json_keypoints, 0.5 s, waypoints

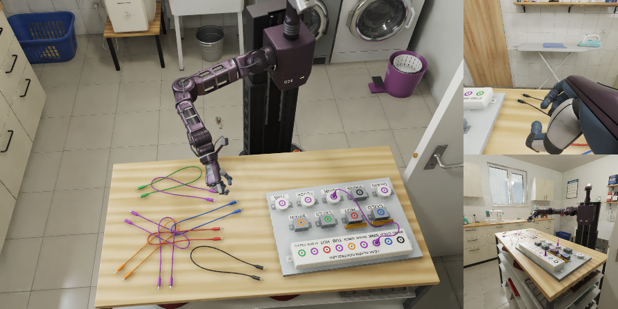R 533 -438 184, 42 52 -75, 84 -54 9, 12, tips 14 22 90, 14 57 91, 5 37 62, -8 34 56, -18 33 50. Base. Camera 1304 -670 1427, -58 18 -79, 33 94 -3
{"arm": {"points": [482.7, -499.7, 273.5, 519.5, -429.2, 182.3, 546.2, -446.4, 185.3], "thumb": [14.0, 22.2, 90.3], "index": [14.3, 56.8, 91.4], "middle": [5.0, 36.7, 62.4], "ring": [-8.3, 34.1, 55.5], "little": [-17.6, 33.3, 49.8]}, "base": [0.0, 0.0, 0.000]}

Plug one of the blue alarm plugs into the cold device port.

{"arm": {"points": [475.6, -503.5, 220.0, 478.8, -439.0, 117.5, 510.4, -445.5, 119.6], "index": [14.7, 57.2, 90.9], "middle": [4.7, 37.0, 62.3], "little": [-17.3, 33.3, 50.0]}}
